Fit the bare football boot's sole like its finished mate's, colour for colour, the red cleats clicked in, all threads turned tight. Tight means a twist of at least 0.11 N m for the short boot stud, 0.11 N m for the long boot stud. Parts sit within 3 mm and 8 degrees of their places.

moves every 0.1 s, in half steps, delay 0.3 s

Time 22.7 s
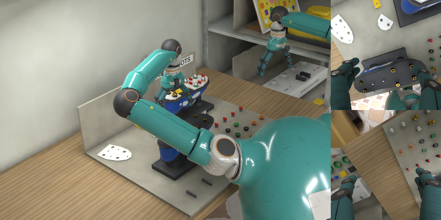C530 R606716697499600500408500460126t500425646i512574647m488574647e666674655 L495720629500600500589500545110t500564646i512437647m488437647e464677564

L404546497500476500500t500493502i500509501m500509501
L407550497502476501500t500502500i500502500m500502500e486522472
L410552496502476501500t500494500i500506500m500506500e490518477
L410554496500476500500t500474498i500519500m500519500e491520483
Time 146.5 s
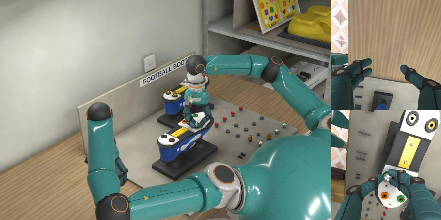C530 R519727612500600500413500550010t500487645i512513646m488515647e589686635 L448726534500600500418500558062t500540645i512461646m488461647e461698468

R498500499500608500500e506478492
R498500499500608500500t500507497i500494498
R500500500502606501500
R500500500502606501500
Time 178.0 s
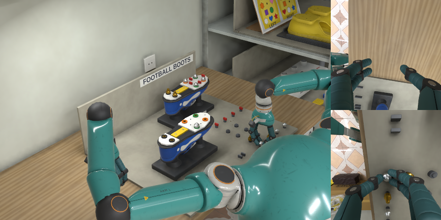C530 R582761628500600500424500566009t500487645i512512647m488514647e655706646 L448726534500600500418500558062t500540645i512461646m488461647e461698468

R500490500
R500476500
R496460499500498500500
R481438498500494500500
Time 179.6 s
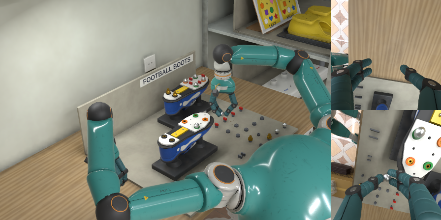C530 R538722626501600500407501537009t500487645i512512647m488513647e609683642 L448726534500600500418500558062t500540645i512461646m488461647e461698468

R410498496500480500500
R427512497500484500500
R447522497502488501500
R472526501t500508497i500495498m500492497
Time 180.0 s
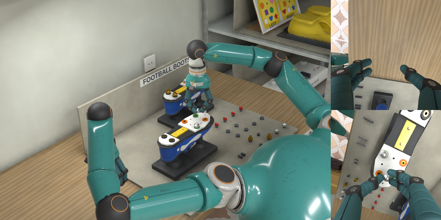C530 R519719625501600500403501524008t500487645i512511646m488513647e592681634 L448726534500600500418500558062t500540645i512461646m488461647e461698468

R489520502500498503500t500507498i500496499m500494498
R497512500
Rt500507497
R500500500i500496498
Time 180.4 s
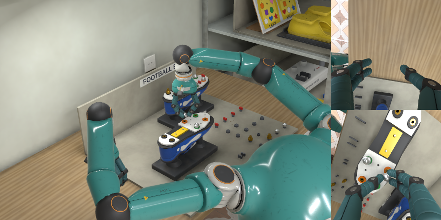C530 R509724624500600500401500517009t500487645i512511646m488513647e581685628 L448726534500600500418500558062t500540645i512461646m488461647e461698468

hold
hold
R498506496
R498512493
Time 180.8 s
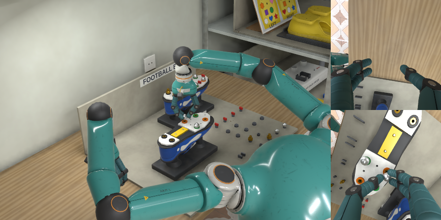C530 R509724624500600500401500517009t500487645i512512646m488514647e581685629 L448726534500600500418500558062t500540645i512461646m488461647e461698468

R499512494
R498508499
R500506500
R500504500
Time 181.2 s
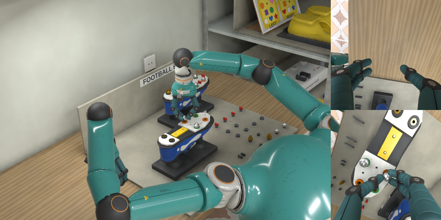C530 R508726623500600500401500517009t500487645i512512646m488514647e581686629 L448726534500600500418500558062t500540645i512461646m488461647e461698468

R500502500
R500502500
hold
hold
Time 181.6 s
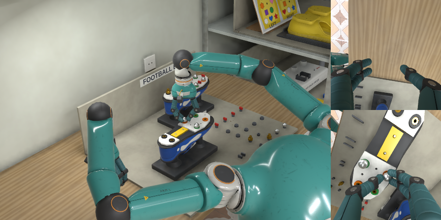C530 R508727623500600500401500517009t500487645i512512646m488514647e581686629 L448726534500600500418500558062t500540645i512461646m488461647e461698468

R500500500500544500500
R498500499500590500500
R498500499500606500500t500506498i500496499
R498500499500608500500t500505498e500484493
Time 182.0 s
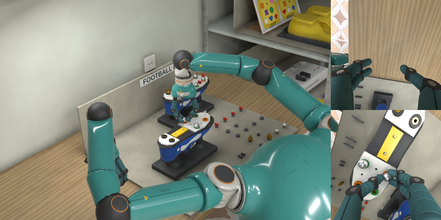C530 R508727623500600500402500521009t500487645i512512646m488514647e581686629 L448726534500600500418500558062t500540645i512461646m488461647e461698468

R498500499500608500500
R498500499502608501500
R497500500500608500500
R497500500500608500500
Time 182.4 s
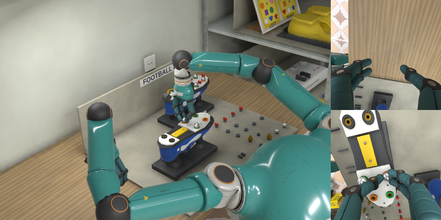C530 R508727623500600500455500589009t500487645i512512647m488514647e581683628 L448726534500600500418500558062t500540645i512461646m488461647e461698468

R497500500500608500500
R497500500502606501500e502482491
R497500500502608501500
R497500500500608500500
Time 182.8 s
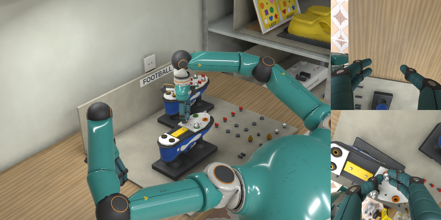C530 R507727623500600500524500597009t500487645i512512647m488514647e581682627 L448726534500600500418500558062t500540645i512461646m488461647e461698468

R499500502500608500500
R499500502500608500500
R499500502500608500500
R500500500500606500500t500507498m500492497e503482490
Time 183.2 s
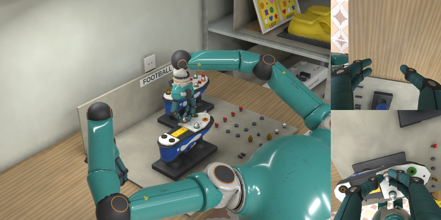C530 R507727623500600500591500541009t500487645i512512647m488514647e581678625 L448726534500600500418500558062t500540645i512461646m488461647e461698468

R500500500502608501500t500508497i500495498
R500500500502608501500
R500500500500608500500
R500500500500608500500t500507497
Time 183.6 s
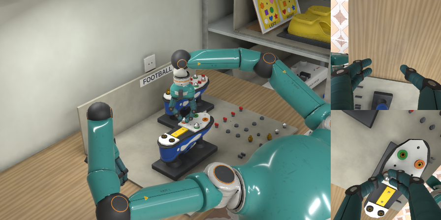C530 R507727624500600500593500463009t500487645i512512647m488514647e582675623 L448726534500600500418500558062t500540645i512461646m488461647e461698468

R501500498500608500500
R501500498500608500500e501480486
R501500498500608500500
R501500498500608500500
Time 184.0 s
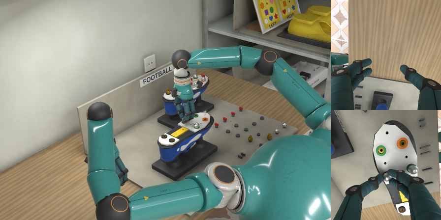C530 R507727624500600500546500411008t500487645i512512647m488514647e582673622 L448726534500600500418500558062t500540645i512461646m488461647e461698468

R501500498500606500500
R500500497500606500500t500506497i500496498m500493497
R500500497500608500500t500507497
R500500497500600500500t500508497m500493497e499480479
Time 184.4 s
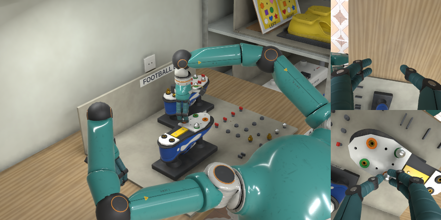C530 R508727624500600500459500409009t500487645i512511646m488513647e583668618 L448726534500600500418500558062t500540645i512461646m488461647e461698468

R501498498500562500500
R501498498500522500500t500507498i500497499m500494498
R500500500500504500500t500508497m500493498
Rt500507498m500494498
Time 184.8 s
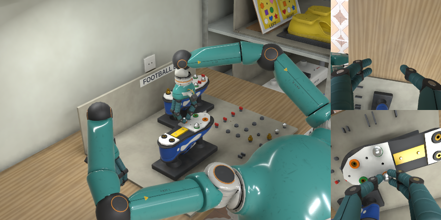C530 R508727624500600500412500452009t500486645i512511646m488513646e583665615 L448726534500600500418500558062t500540645i512461646m488461647e461698468

Rt500504499i500498500m500496499
Rt500501500i500499500m500498500
R500500500500492500500t500499500i500501500m500501500
R497500500500456500500t500498500i500502500m500502500
R497502500500416500500t500497499i500503499m500503499
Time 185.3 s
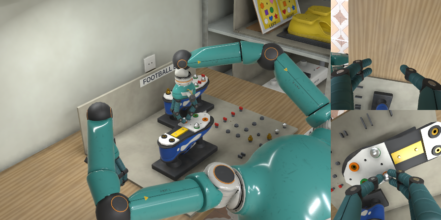C530 R508727624500600500410500456010t500486646i512512647m488514647e583665615 L448726534500600500418500558062t500540645i512461646m488461647e461698468

R499502502500398500500t500497499i500504499m500504499
R499502502500394500500m500503500
R498502503500394500500i500503500
R499500502500396500500t500499500i500503500
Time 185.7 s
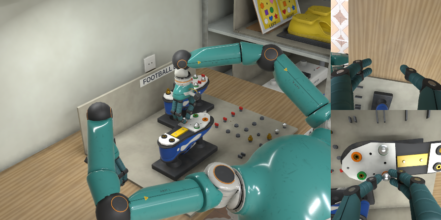C530 R508727624500600500444500417016t500482645i512514646m488517646e583667617 L448726534500600500418500558062t500540645i512461646m488461647e461698468

R497500500498396499500i500502501
R498502499498394499500
R497502498500394500500e497512508
R498500499500394500500
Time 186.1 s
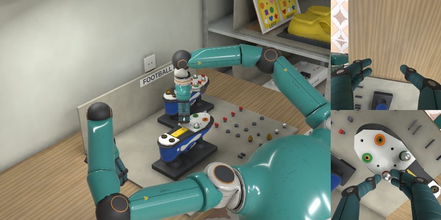C530 R508727624500600500520500402020t500481645i512518646m488518647e582672621 L448726534500600500418500558062t500540645i512461646m488461647e461698468

R498498499500394500500
R498502499500394500500
R498500499500394500500
R501500498500396500500
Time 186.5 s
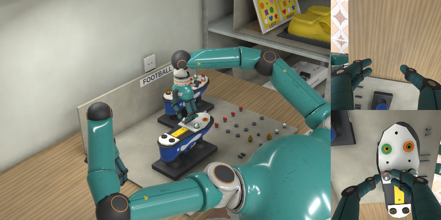C530 R507727624500600500578500438020t500481645i512518647m488518647e582674622 L448726534500600500418500558062t500540645i512461646m488461647e461698468

R501500498500396500500
R501500498498394499500e498508503
R501500498498394499500
R500500497500394500500
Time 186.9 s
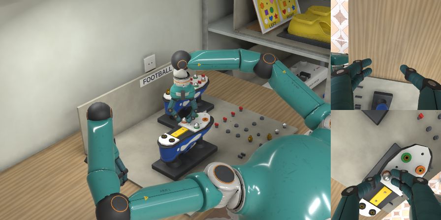C530 R507727623500600500598500521020t500481645i512518647m488518647e582678625 L448726534500600500418500558062t500540645i512461646m488461647e461698468

R501500498500394500500
R503500500500394500500
R503500500500394500500
R501502498498396499500
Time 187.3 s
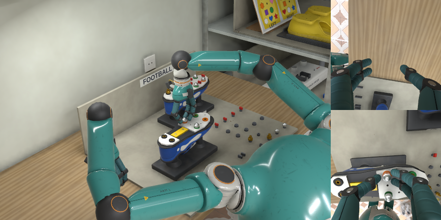C530 R507727623500600500561500579020t500481645i512518647m488518647e581680626 L448726534500600500418500558062t500540645i512461646m488461647e461698468

R502502501498396499500
R502500501500394500500e502506504
R502500501500394500500
R502498501498394499500
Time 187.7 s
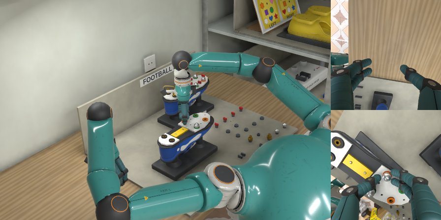C530 R508728623500600500487500599020t500481645i512518647m488518647e581683628 L448726534500600500418500558062t500540645i512461646m488461647e461698468

R502500501498394499500
R502502501500400500500
R502506501500428500500
R502510501500460500500
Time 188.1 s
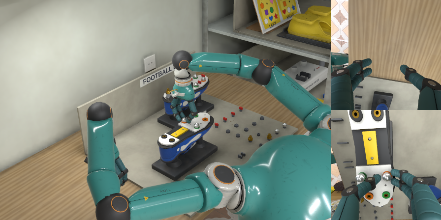C530 R508727623500600500414500552020t500481645i512518647m488518647e581686629 L448726534500600500418500558062t500540645i512461646m488461647e461698468

R500508500500484500500
hold
Rt500499501
Ri500501501
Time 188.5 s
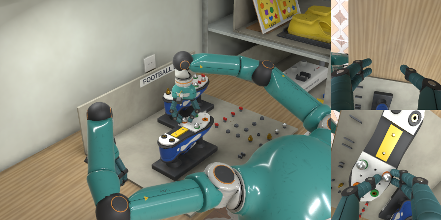C530 R508728623499600500402499518020t500481645i512518646m488518647e581687630 L448726534500600500418500558062t500540645i512461646m488461647e461698468

Ri500502501
hold
R500506500t500503500i500497500m500496500
R500500500t500504500i500496500m500495500
R500494500t500505500i500495500m500495500
R498494499500502500500t500505500i500495500m500495500
R500496497500504500500t500505500i500500499m500500499
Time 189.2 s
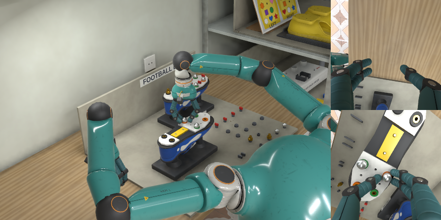C530 R508728623500600500402500518016t500483645i512516646m488516647e581687630 L448726534500600500418500558062t500540645i512461646m488461647e461698468

Rt500502499i500498499m500498499
R500498500t500505497i500496498m500495498
Rt500507496i500493498m500491497
R500498500500508500500m500492497
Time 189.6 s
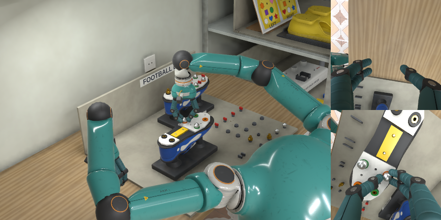C530 R508727623500600500402500519011t500486646i512515646m488515647e581687629 L448726534500600500418500558062t500540645i512461646m488461647e461698468

R500498497500546500500t500508497
R500498497500586500500e504486495
R498498496502604501500
R498498496502608501500
R497498498500608500500
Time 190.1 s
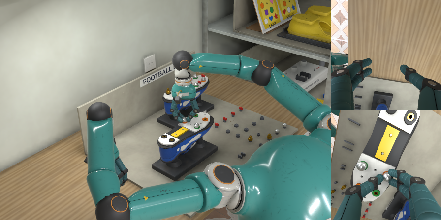C530 R508728623500600500409500542009t500487645i512513646m488513646e581686629 L448726534500600500418500558062t500540645i512461646m488461647e461698468

R497498498500608500500
R497498498500608500500
R496498499502608501500e500486493
R497498500502608501500
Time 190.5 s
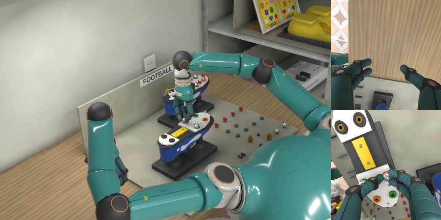C530 R508728623500600500467500594009t500487645i512513646m488513646e581684628 L448726534500600500418500558062t500540645i512461646m488461647e461698468

R497498500500608500500
R497498500500608500500e500484490
R497498500502608501500
R499498502502608501500
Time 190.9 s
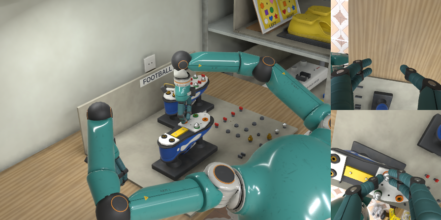C530 R507728623500600500545500589009t500487645i512513646m488513646e581681626 L448726534500600500418500558062t500540645i512461646m488461647e461698468

R499498502500608500500
R499498502500608500500
R499498502500608500500e501482488
R502498501500606500500
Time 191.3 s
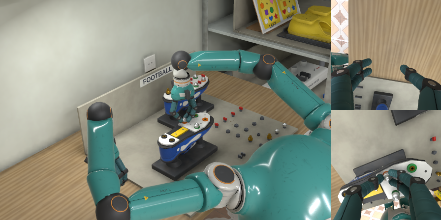C530 R507728623500600500596500529009t500487645i512513646m488513646e581678625 L448726534500600500418500558062t500540645i512461646m488461647e461698468

R502498501502608501500
R502498501500608500500
R502498501500608500500
R501498498500608500500
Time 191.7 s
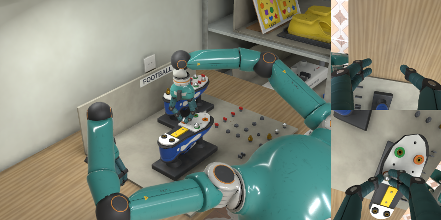C530 R507728624500600500587500451009t500487645i512513646m488513646e582675623 L448726534500600500418500558062t500540645i512461646m488461647e461698468

R501498498500608500500e502478484
R503498500500608500500
R502498497501606498500
R502498497500606500500i500494498m500495499
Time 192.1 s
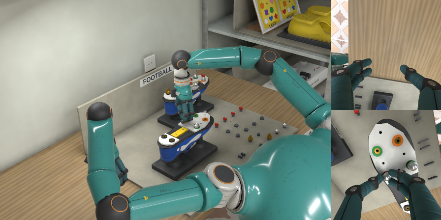C530 R507728624500600500524500403009t500487645i512513646m488512646e582671621 L448726534500600500418500558062t500540645i512461646m488461647e461698468

R502498497500608500500
R502498497500608500500
R501498496500600500500
R501498496500562500500
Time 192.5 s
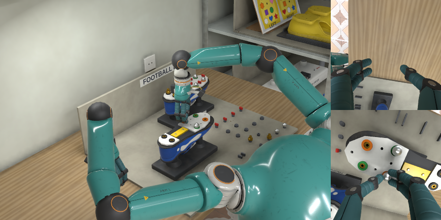C530 R508728624500600500447500415009t500486645i512513646m488512646e583667618 L448726534500600500418500558062t500540645i512461646m488461647e461698468

R500498497500522500500
hold
hold
Rt500506497i500496498m500497498
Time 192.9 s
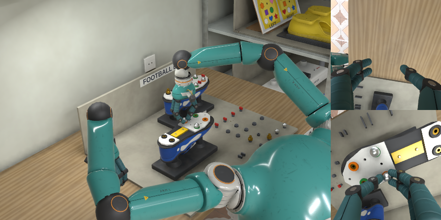C530 R508728624500600500410500457009t500486645i512513646m488512647e583665616 L448726534500600500418500558062t500540645i512461646m488461647e461698468

R500498497500490500500t500502499i500499499m500499499
R500498497500454500500t500499500i500501500m500501500
R498500499500414500500t500498500i500502500m500502500
R499500502500396500500t500498500i500504500m500503500
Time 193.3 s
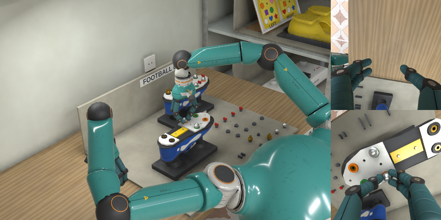C530 R508728624500600500410500457010t500486645i512513646m488512646e583665615 L448726534500600500418500558062t500540645i512461646m488461647e461698468

R498500503500392500500t500497499i500504500m500504500e499514512
R499500502500394500500
R498502499500394500500i500502500m500503500
R499502502500394500500
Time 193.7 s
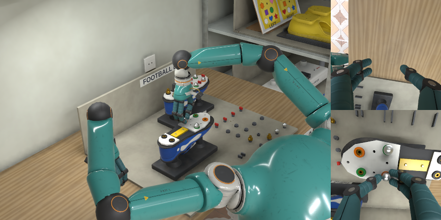C530 R508727624500600500459500409016t500482646i512516646m488515646e583668618 L448726534500600500418500558062t500540645i512461646m488461647e461698468

R499500502500394500500
R497500500500394500500
R498500499500394500500
R498500499500394500500
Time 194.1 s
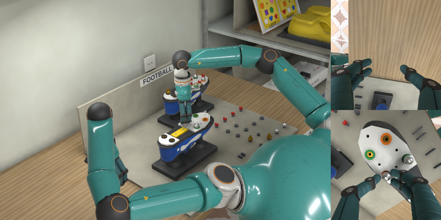C530 R507727624500600500527500404020t500480645i512518646m488518646e583671621 L448726534500600500418500558062t500540645i512461646m488461647e461698468

R498500499501394498500
R500500497500394500500e495508504
R500500497500394500500
R501500498500394500500
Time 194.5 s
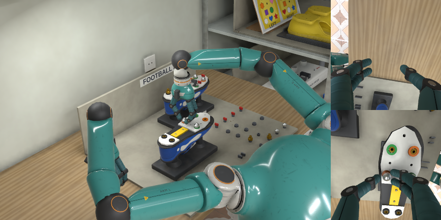C530 R507727624500600500592500461021t500480645i512518646m488518646e582676624 L448726534500600500418500558062t500540645i512461646m488461647e461698468

R500500497498394499500
R501500498498394499500
R501500498500392500500
R501500498500394500500
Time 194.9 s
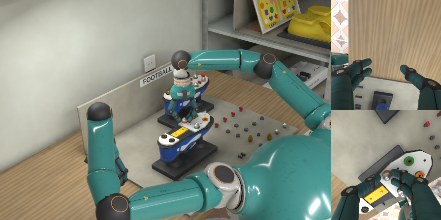C530 R507727623500600500592500539021t500480645i512518646m488518646e581679625 L448726534500600500418500558062t500540645i512461646m488461647e461698468

R501502498500394500500
R503502500500394500500e501506506
R502500501500394500500
R502498501498394499500
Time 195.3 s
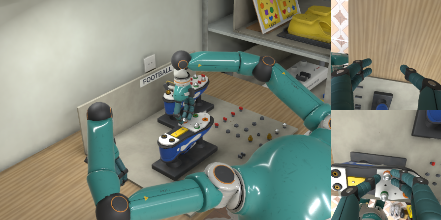C530 R507727623500600500546500589021t500480645i512518646m488518646e581681626 L448726534500600500418500558062t500540645i512461646m488461647e461698468

R503500500498394499500
R502502501500394500500
R502500501500394500500
R502500501500394500500
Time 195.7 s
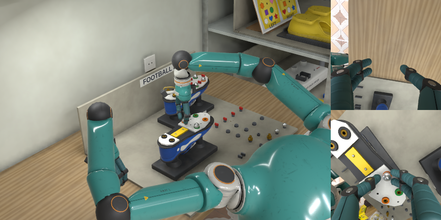C530 R508727623500600500459500591021t500480645i512518646m488518646e581684628 L448726534500600500418500558062t500540645i512461646m488461647e461698468

R502500501498400499500
R502500501498428499500
R500500500500460500500
R500500500500484500500
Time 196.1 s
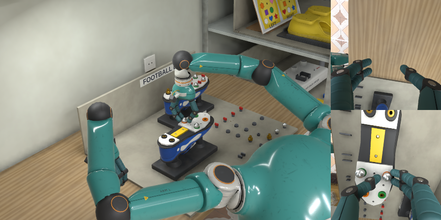C530 R508727623500600500407500536021t500480645i512518646m488518646e581687629 L448726534500600500418500558062t500540645i512461646m488461647e461698468

R502500501500496500500
hold
hold
hold
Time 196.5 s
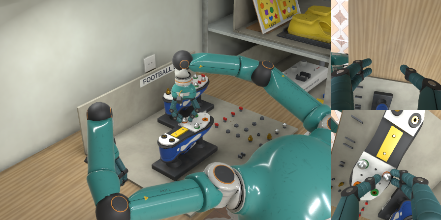C530 R508727623500600500402500518021t500480645i512518646m488518646e581687629 L448726534500600500418500558062t500540645i512461646m488461647e461698468

Rt500504500i500496500m500495500
hold
R500500500500502500500i500496500
Rt500504500i500496500m500499500
Ri500501500m500501500
R500500500500502500500t500504501i500501500
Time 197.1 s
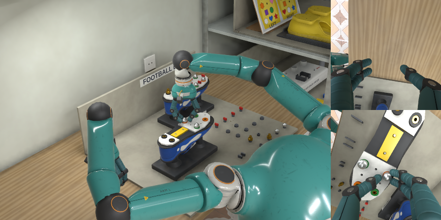C530 R508727623500600500402500518015t500483645i512516646m488515647e581687629 L448726534500600500418500558062t500540645i512461646m488461647e461698468

Rt500501499i500497499m500497499
R500500500500508500500t500503498i500494498m500494498e501492498
R498502499500546500500t500506496i500491497m500492497e502488497
R500500497500586500500t500507497i500493498m500494498
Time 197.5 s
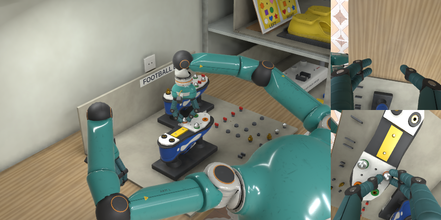C530 R508727623500600500402500520012t500486645i512515647m488516647e581687629 L448726534500600500418500558062t500540645i512461646m488461647e461698468

R500500497500602500500
R498500499502606501500
R498500499502608501500
R498500499500608500500
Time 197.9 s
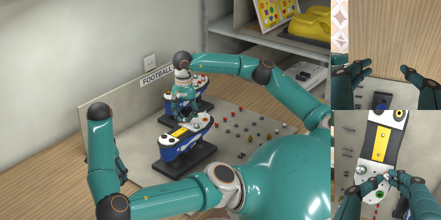C530 R508728623500600500414500551009t500486644i512513646m488513646e581686629 L448726534500600500418500558062t500540645i512461646m488461647e461698468

R498500499500608500500
R497500500500608500500e502484491
R497500500500608500500
R497498500500608500500
